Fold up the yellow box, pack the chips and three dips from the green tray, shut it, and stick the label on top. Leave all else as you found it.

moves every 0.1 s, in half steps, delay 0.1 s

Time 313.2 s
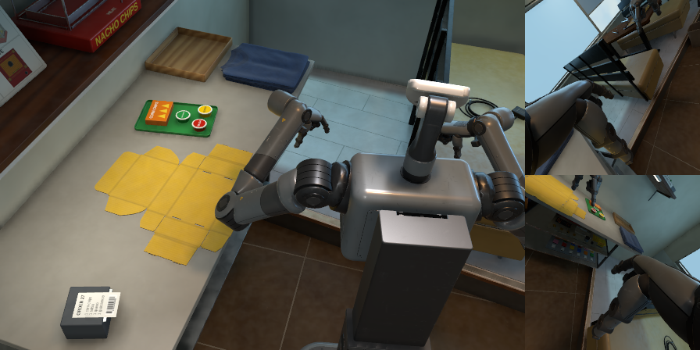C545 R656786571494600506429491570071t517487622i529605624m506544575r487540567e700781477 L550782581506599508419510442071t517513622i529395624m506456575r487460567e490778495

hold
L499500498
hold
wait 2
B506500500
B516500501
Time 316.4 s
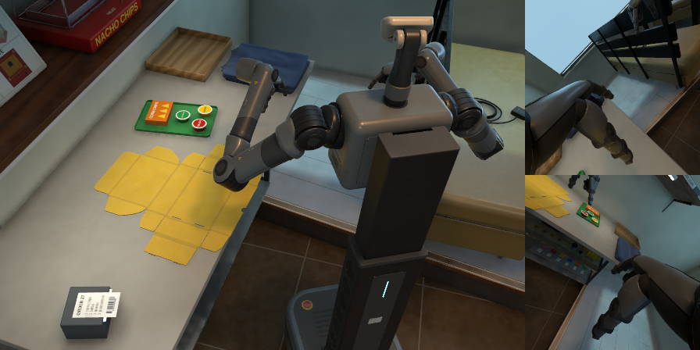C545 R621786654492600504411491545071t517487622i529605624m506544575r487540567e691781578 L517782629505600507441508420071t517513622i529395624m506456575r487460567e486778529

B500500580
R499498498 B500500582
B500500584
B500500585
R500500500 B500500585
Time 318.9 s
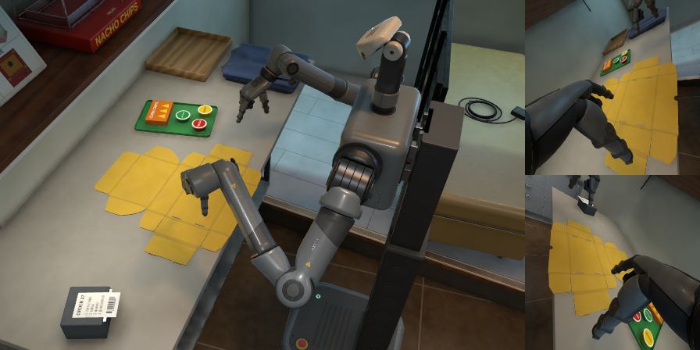C545 R500786614492600496413491451071t517487622i529605624m506544575r487540567e603781630 L464783514497600508534508406071t517513622i529395624m506456575r487460567e529778432

R420546492503484503500t500507502i499488502 L429548519500516504500t500493502i499512502
R397560492503482503500t500512502i499484499 L410560523500520504500t500488502i499516499
R395560491504482505500t500514501i499487496 L408562524498520505500t500486501i499513496
R400556488506482504500i499489490 L414558524499520507500i499511490
R407554487505482506500t500505499i500492490 L419554524500520509500t500495499i500508490
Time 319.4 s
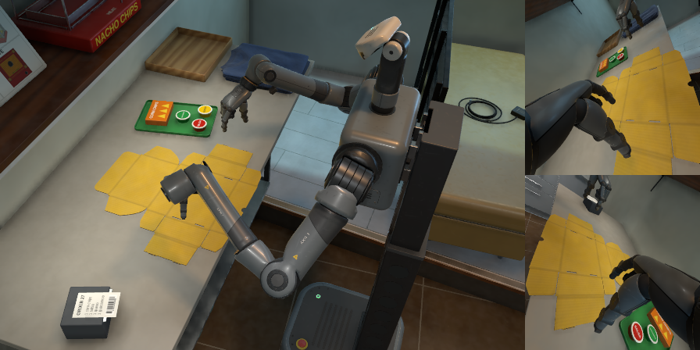C545 R481797613491600497420491440052t517498625i527588623m506544575r487540567e587780630 L447794519495600508521508403052t517502625i527412623m506456575r487460567e519776440

R405554488505482506500t500503496i500496493 L419556524500520509500t500497496i500504493
R404556491504482505500t500507491i500497494 L418558522499520507500t500493490i500503494
R411558492504484505500t500511488i500500499 L424560521500518504500t500489488i500500499
R424560493504486505500t500512497i499493498m500500498r500500498 L436560518500514504500t500488497i499507498m500500498r500500498
R451560494503490503500t500497501i500499499m500499500r500500499 L459562512500510504500t500503501i500501498m500501500r500500499
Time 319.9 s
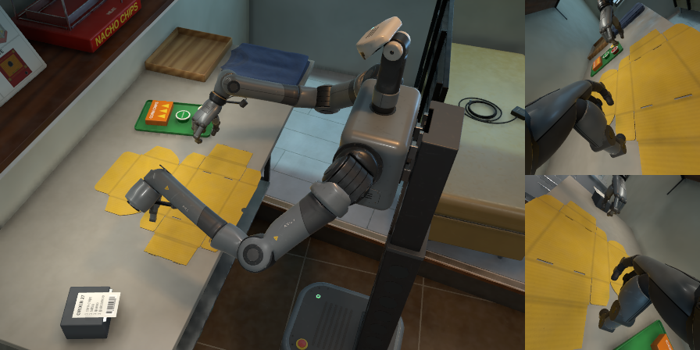C545 R457812610488599499431491428035t517511616i527580611m506544575r487540567e564775624 L424809525492599509502509400035t517489616i527420611m506456575r487460567e504771456

R476560495t500500494i500500498 L481560506500506504500t500500495i500500498
R492562497t501504497i500496499m500500499 L495562502t500496498i500504500m500500499
R497558499t500498497i500501499m500501500r500500501 L501558502t500502497i500499500m500499500r500500501
R500536500501500502500t500499500i500499500 L502538499t500500499i500501499
Rt499498496i500503500m500500501 Lt500502496i500497500m500500501
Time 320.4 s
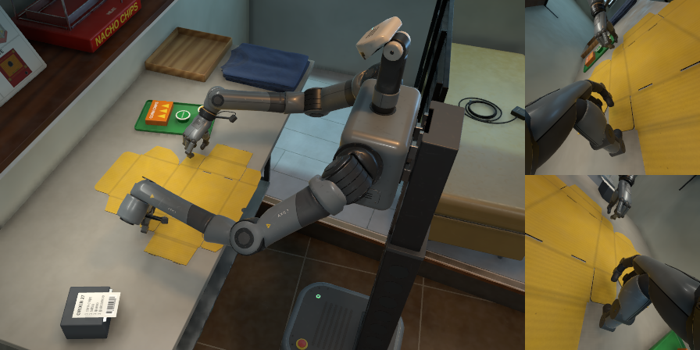C545 R449828609487599500435492425028t518516613i527575610m506544574r487540566e556774617 L418825527490599509497509400028t517485613i527425610m506456574r487460566e501770467

R502500499t500501496i500502500 Li500498500
L502498499
Rt500500499 Lt500500499
hold
R500504500 L497508497
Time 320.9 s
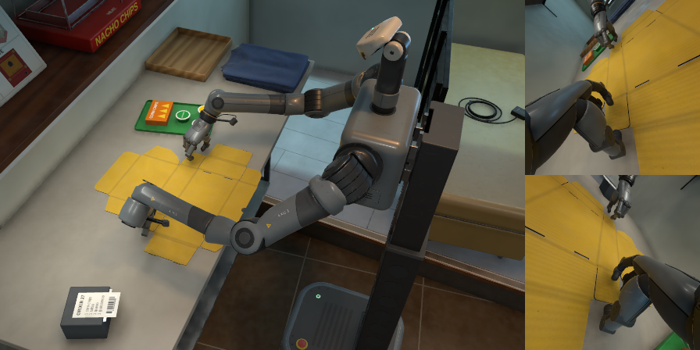C545 R449830609487599501435492425031t517514609i527579610m506544575r487540567e556775617 L418827526490599509497509400031t517486609i527421610m506456575r487460567e501771467

R502508499 L495520494
R502510499 L497522493
R500508500 L498514496
R500504500
R499504498 L500504500
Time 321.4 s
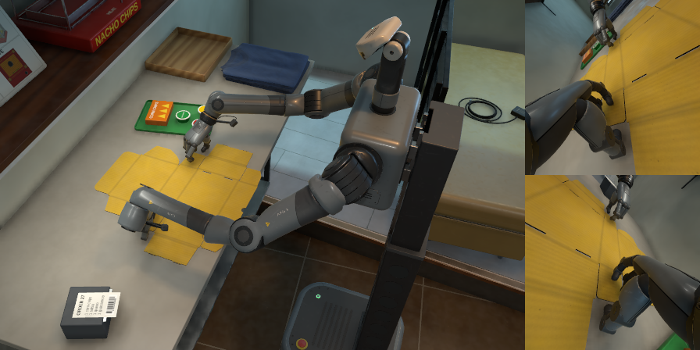C545 R450831609487599500435492425031t517514609i527579610m506544575r487540567e556775616 L417830525490599509497509400031t518486609i527421610m506456575r487460567e500770468

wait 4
Lt499501501
R498504501
hold
hold
hold
R498504496t500500501 L499504503
R497504493 L501504506
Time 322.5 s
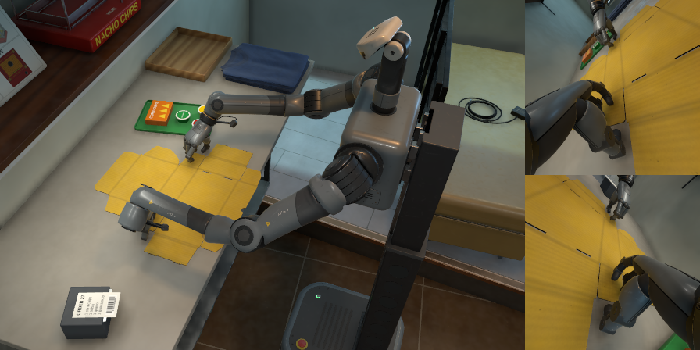C545 R450832609487599501435492425031t517514608i527579610m506544575r487540567e556775616 L417830525490599509497509400031t517486609i527421610m506456575r487460567e500770469

R495504489 L503504512
R493504485 L505504515
R493504485t501499501 L505504515
R494504487 L506504513
R496504491 L504504509t501501501
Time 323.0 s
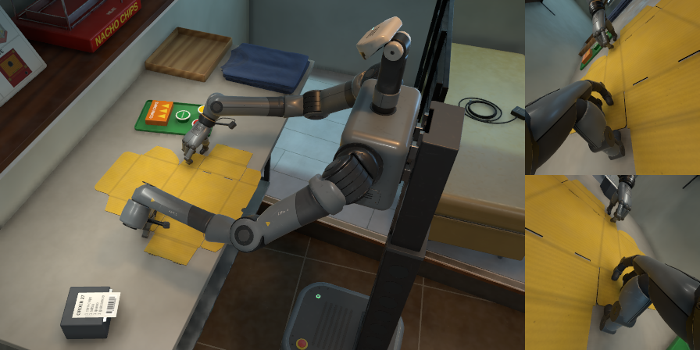C545 R449832606487599501435492425031t517514609i527579610m506544575r487540567e555775615 L418830528490599509497509400031t516486609i527421610m506456575r487460567e501771469

hold
Lt502500500
Lt502499500
hold
Rt502501500
Lt503499500
R498502495 L502500505t503498500
R499494492t502502499 L505494511
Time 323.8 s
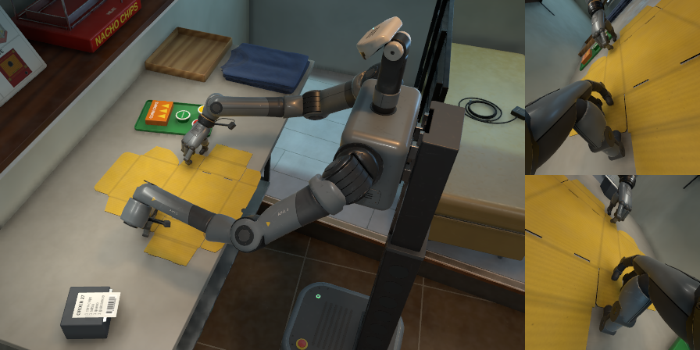C545 R448832606487599501435492425032t517513609i527579610m506544575r487540567e555775615 L419830528489599509497508400032t516487609i527421610m506456575r487460567e501771469

R505484487 L514484511t503498499
R518474481 L526474508
R520464476 L530464513t502496498
R507458471t502504498 L525458522t502495497
R491458467t503505498 L517456532
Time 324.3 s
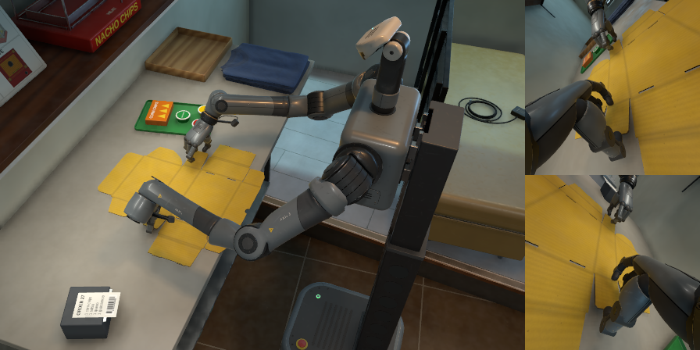C545 R451826604487599501435492424033t516511610i527579610m506544575r487540567e559777617 L423824529489599508497508400034t516489610i527421610m506456575r487460567e504773464

R485462461t504505497 L514462540
R488482473t504506497 L509482529t504495498
R501510506 L498512495
R511530528 L489532472
R515536539t502501500 L485538463
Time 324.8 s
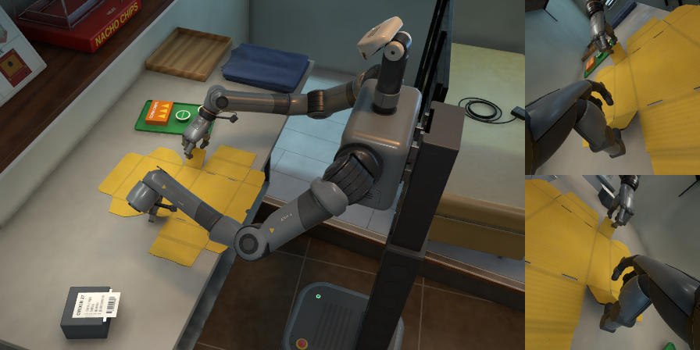C545 R451820601487599501435492424028t518517607i527579610m506544575r487540567e558776617 L424819531489599509497508400029t518484607i527421610m506456575r487460567e503773463

R512526532t501499501 L489526470
R507510516t500498501 L496510482t500501501
Rt498497501 Lt498502501
Lt498503501
hold
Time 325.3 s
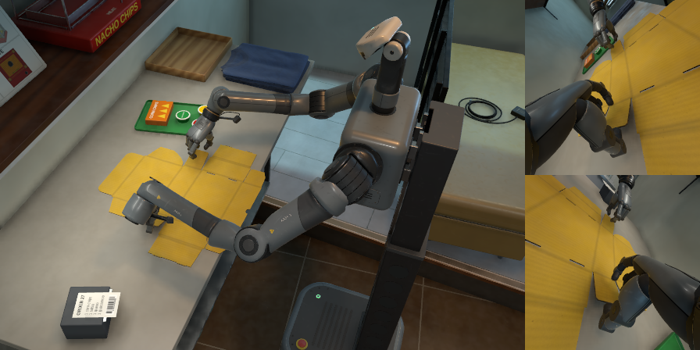C545 R453825606487599500435492425030t518515608i527579610m506544575r487540567e560777619 L422823526490599509497509400029t519485608i527421610m506456575r487460567e504773463

hold
R501524506 L498524496
R502544505 L500544496
R496534486 L507532515
R488504468 L511504534
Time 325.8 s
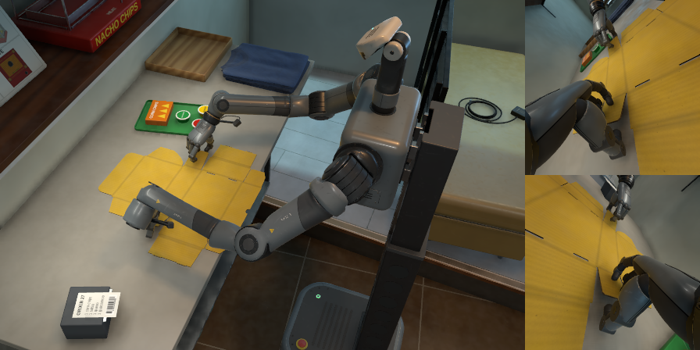C545 R453830606487599500435492425031t517514608i527579610m506544575r487540567e560777618 L422829526490599509497509400031t518486608i527421610m506456575r487460567e504773464

R485472461499500503500 L515472537
R486452460495500504500 L515452537504500500500
R485446456491502509500 L516446541513498501500
R481452454486504513500 L520452548520496500500
R479466448479506521500 L519464553531494501500
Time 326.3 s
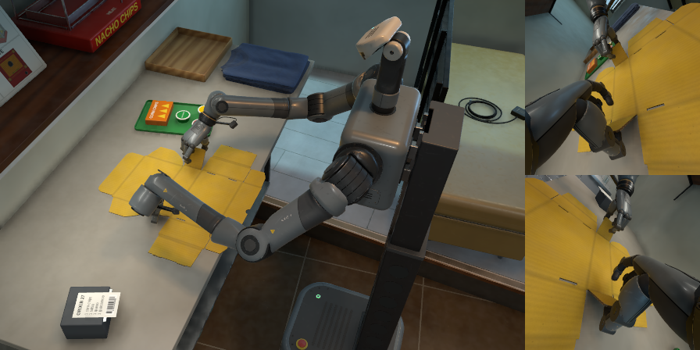C545 R448821595482598496435485426031t517514608i527579610m506544575r487540567e559778615 L426820537490598515498515401031t517487609i527421610m506456575r487460567e505775465

R479478444471508528500t500500501 L521478556540490502500
R480498441467512535500 L523496555546488504500
R480512446470512536500 L522512554546488505500t500499500
R483530453476510529500 L520532544539490504500
R486538465481506522500 L515540533528494503500
